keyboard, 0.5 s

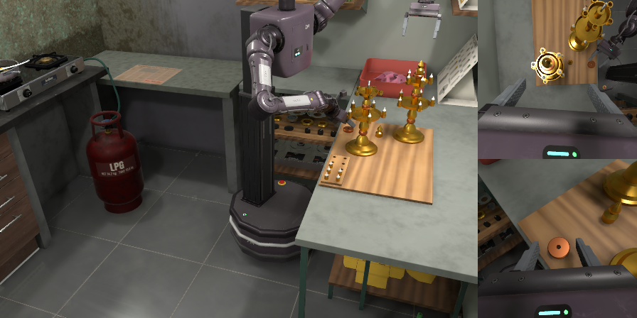R 462 923 1837, 61 67 42, 56 0 -83, 64. L 724 527 1831, -16 93 -32, -89 0 46, 110. Base. Camera 1763, -2 51 86, 100 4 0

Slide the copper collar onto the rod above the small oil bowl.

R> d10 f29 w5 x40
